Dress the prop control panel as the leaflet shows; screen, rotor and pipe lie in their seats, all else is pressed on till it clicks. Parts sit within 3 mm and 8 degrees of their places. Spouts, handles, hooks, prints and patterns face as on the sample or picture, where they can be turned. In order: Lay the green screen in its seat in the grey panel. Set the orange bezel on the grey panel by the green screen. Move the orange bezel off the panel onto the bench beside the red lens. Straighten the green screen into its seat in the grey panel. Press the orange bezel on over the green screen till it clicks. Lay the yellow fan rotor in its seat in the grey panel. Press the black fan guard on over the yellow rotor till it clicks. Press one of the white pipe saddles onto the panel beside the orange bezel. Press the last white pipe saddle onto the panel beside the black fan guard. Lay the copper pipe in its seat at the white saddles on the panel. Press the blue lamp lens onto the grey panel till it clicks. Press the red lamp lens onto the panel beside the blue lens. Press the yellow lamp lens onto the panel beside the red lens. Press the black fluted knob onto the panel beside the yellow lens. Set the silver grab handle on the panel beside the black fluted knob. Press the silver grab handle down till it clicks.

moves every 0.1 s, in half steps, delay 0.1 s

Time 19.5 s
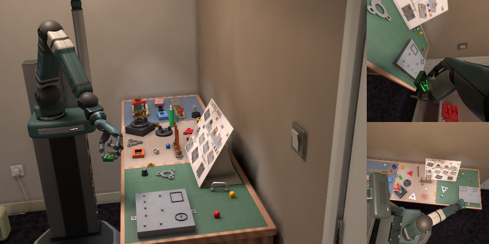C521 R424664593489582444598498478023t515520624i516571625m506545563e360557673

B555500499
B546500499
B532500499
B515500500
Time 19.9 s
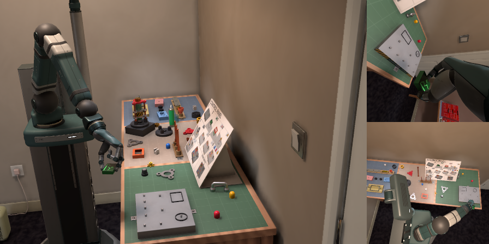C521 R428664571488582444597499478023t515520624i516571625m506545563e364557652

hold
hold
hold
R500500498
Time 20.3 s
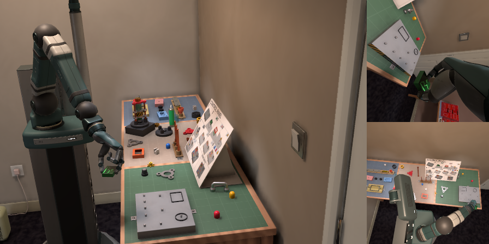C521 R428664568489582444597499478023t515520624i516571625m506545563e364557648

hold
hold
R522510503500496500500
R546520507500492500500
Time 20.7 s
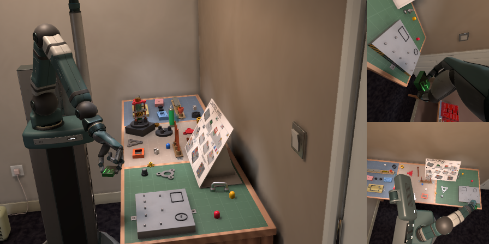C521 R428664567489582444598499478023t515520624i516571625m506545563e364557648

R573530514500488498500
R590534520500486498500
R597538526502484499500t501507499i501493499
R600540531502484499500t501509499i501491499
